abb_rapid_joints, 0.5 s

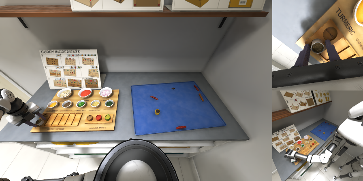R joints -101 87 89 72 93 91 148, 497 568 46, -1 0 -100, 88 -48 0, 41. Torso joints 662. Base. Head 0 48. Camera 249 0 592, 67 0 -74, 0 -100 0
MoveAbsJ [-101.5,87.5,88.6,71.8,92.9,90.9,148.4], vmax, fine, tool0;
g_MoveTo 40.9;
Set_torso [662.5];
Set_base [0.0,0.0,0.0];
Set_head [0.0,47.9];

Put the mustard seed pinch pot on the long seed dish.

MoveAbsJ [-102.2,89.3,87.4,74.8,91.4,92.8,142.8], vmax, fine, tool0;
g_MoveTo 48.2;
Set_base [0.1,0.1,0.0];
Set_head [-0.1,47.9];
